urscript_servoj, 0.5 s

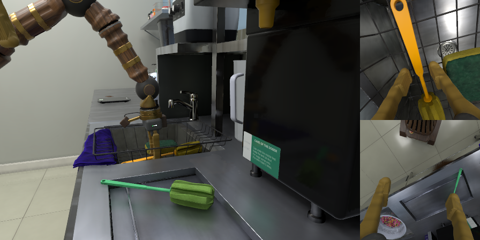R joints 123 -5 91 64 120 102 -108, 423 83 1107, 0 0 -100, 0 100 0, 100. L joints 135 33 -29 96 1 -25 2, 382 556 783, 6 5 -100, -71 70 0, 34. Torso joints 306. Camera 801 -69 1072, -45 86 -23, 89 46 -2
servoj([2.1413, -0.0809, 1.5868, 1.1190, 2.0873, 1.7774, -1.8843]) # right
rq_move(0) # right
servoj([2.3542, 0.5755, -0.4985, 1.6789, 0.0245, -0.4349, 0.0283]) # left
rq_move(168) # left
set_torso([0.306])

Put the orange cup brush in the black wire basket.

servoj([2.1413, -0.0813, 1.5867, 1.1182, 2.0872, 1.7775, -1.8847]) # right
servoj([2.6094, 0.4390, -0.6205, 1.7798, 0.0143, -0.5934, 0.0374]) # left
rq_move(55) # left
